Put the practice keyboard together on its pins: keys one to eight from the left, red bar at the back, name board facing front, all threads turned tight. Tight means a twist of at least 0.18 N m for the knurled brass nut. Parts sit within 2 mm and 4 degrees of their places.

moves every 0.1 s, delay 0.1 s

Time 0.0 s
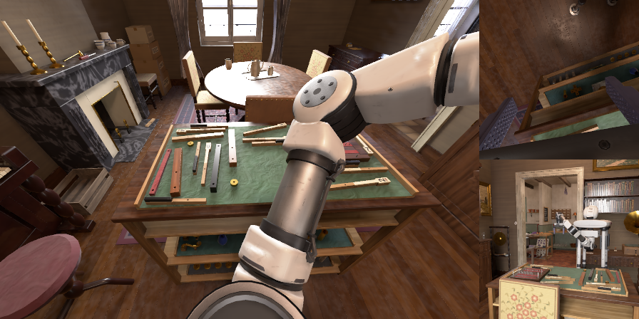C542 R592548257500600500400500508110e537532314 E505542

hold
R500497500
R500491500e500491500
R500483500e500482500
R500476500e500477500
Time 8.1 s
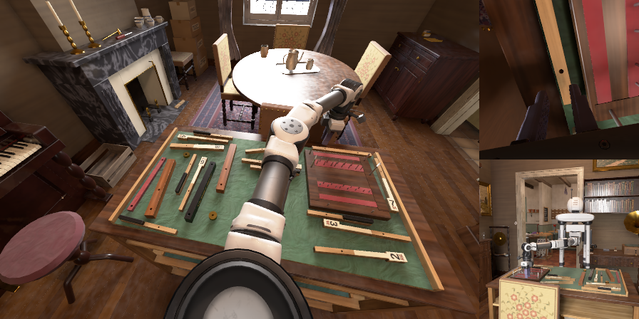C548 R595630395500600500481500402026e530573332 E499547

R500511495500499499500
R499515496
R500518498
R501517499
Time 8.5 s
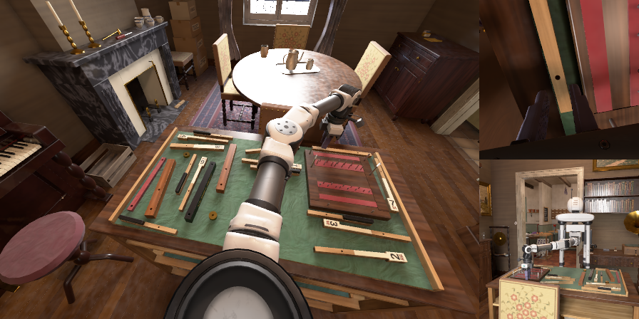C548 R595635393501600500482500402026e528575333 E499547

R500514499
R500509500
R499506501
hold
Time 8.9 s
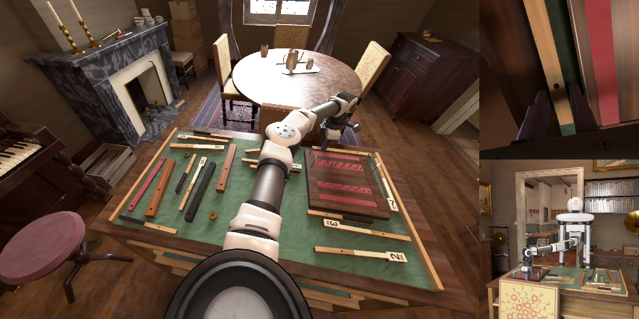C548 R595640393501600500482500402026e527578333 E499547

R500501500
hold
hold
R500500500500499500474
hold
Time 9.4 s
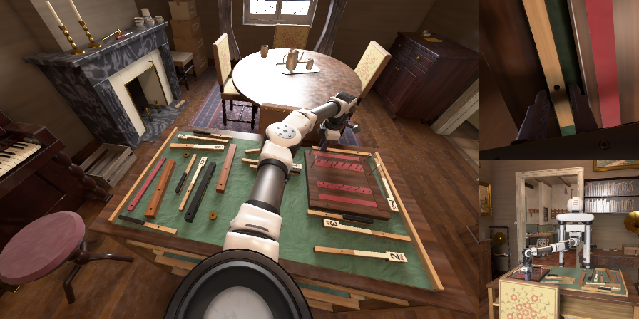C548 R595640393501600500482500402026e527578333 E499547

hold
hold
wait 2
R500498500
R500492499
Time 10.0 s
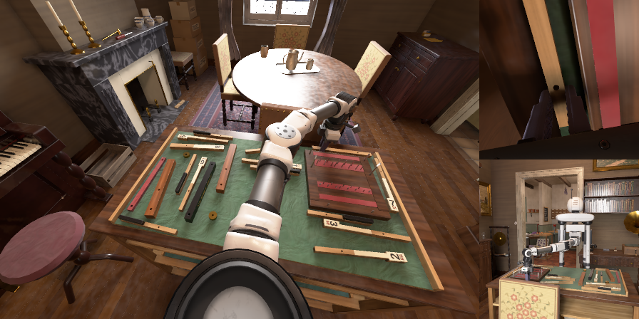C548 R595640393501600500483500401017e527578333 E499547

R500483498
R498466493
R495452484
R491448471
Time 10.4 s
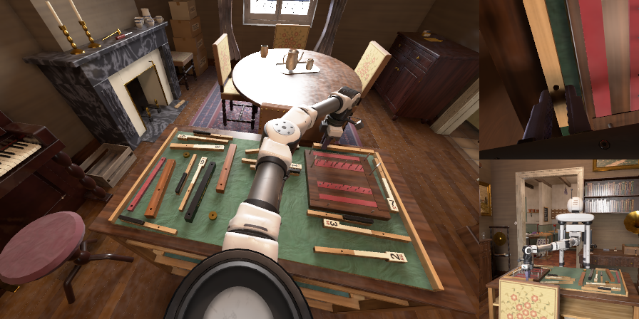C548 R595633392501600500483500401017e525574333 E499547

R487456459
R484473449
R483489443498500500500
R482498441
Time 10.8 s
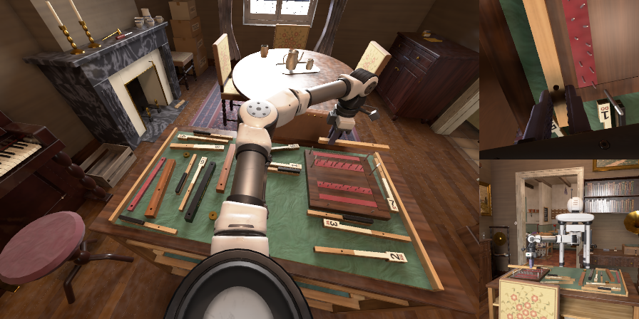C548 R590615376501600501483501401017e509563335 E499547

R482500440
R482500440
R483501440
R483503441
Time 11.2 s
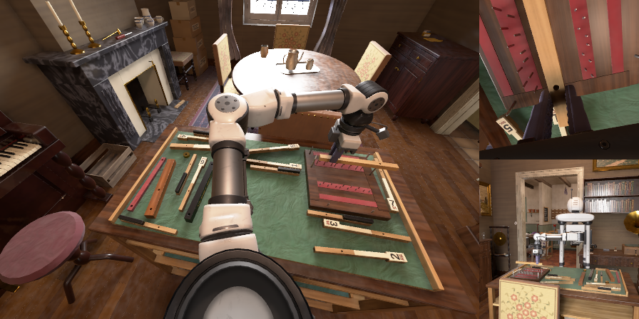C548 R582614351501600501483501402017e493559334 E499547

R483507444
R486519452
R489529462
R493527476
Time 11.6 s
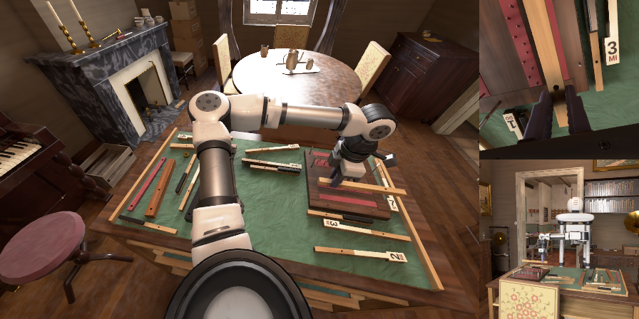C548 R575618328500600501483501402017e485558333 E499547

R497518487
R499508495
hold
R500500500
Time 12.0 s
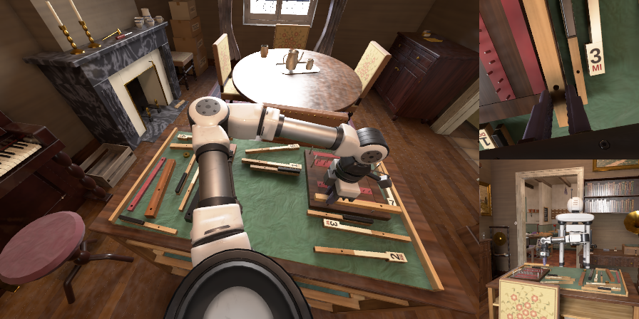C548 R573626321500600500483500401017e484561333 E499547

hold
hold
R500501501500499500500
R499502501
R499509501
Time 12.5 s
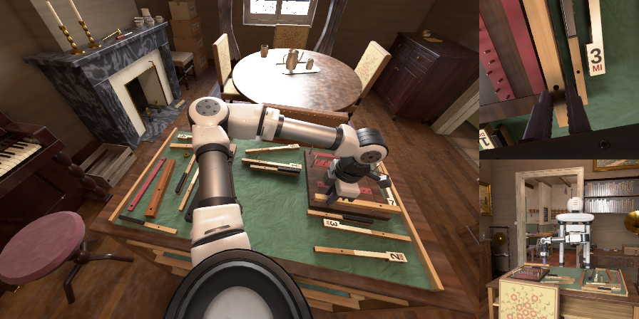C548 R573627321500600500484500401017e484561333 E499547

R499514500501500500500
R500513500
R501508500
R500507500
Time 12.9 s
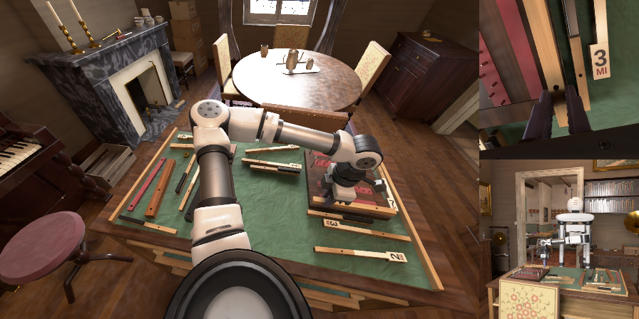C548 R573632321500600501484501401017e484563334 E499547

R500507500
R500506500
R500505500
hold
